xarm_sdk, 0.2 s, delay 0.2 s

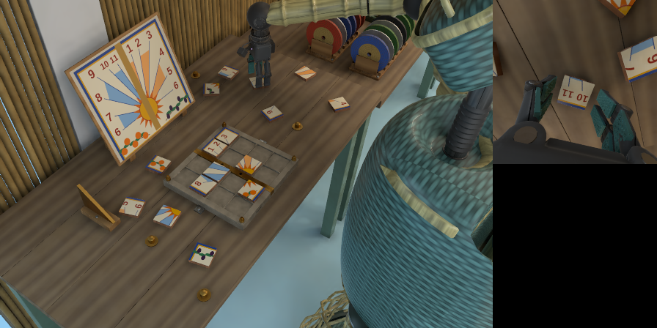R 829 -326 38, 0 0 -100, 89 -46 0, 71. Base. Camera -109 682 1095, 47 -48 -74, -71 -71 0
arm.set_servo_cartesian([828.7, -325.9, 38.0, -179.8, -0.1, 62.8])
arm.set_gripper_position(542)
base.move(0.0, 0.0, 0.0)

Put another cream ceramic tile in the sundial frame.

arm.set_servo_cartesian([828.7, -326.3, 21.2, -179.8, -0.1, 61.8])
arm.set_gripper_position(466)
